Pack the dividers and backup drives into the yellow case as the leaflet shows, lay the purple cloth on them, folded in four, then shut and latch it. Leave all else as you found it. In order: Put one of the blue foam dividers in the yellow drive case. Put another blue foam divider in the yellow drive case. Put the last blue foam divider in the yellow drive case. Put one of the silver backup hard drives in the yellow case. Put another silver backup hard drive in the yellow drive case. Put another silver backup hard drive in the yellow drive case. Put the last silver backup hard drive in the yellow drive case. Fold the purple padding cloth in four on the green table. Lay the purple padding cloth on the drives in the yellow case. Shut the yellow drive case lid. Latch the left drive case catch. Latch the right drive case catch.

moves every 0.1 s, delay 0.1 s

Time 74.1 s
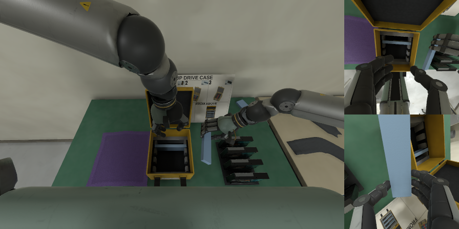C556 R539632312429571499431431520042t500468645i523528647m500528647r477528646e641554265 L500599302510599501599490501037t500528645i523474647m500473646r477473647e422501304 E500555

R474484499507494528500t500502500m500499500r500499500
R469484501507495529500t500502500i500500499
R466483504507496529500t500501500r500499500e495513511
R464482507507497527500m500499500
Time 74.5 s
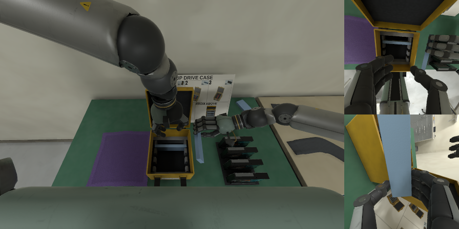C556 R527625314408540499460409509044t500467645i523529646m500528647r477528647e641559264 L500599302510599501599490501037t500528645i523474647m500473646r477473647e422501304 E500555

R461480509508497525500
R459484507506498519500t500504499i500499500
R460488505503500512500t500506498m500498499r500498499
R467493501502501506500t500507498i500498500m500497499r500497499
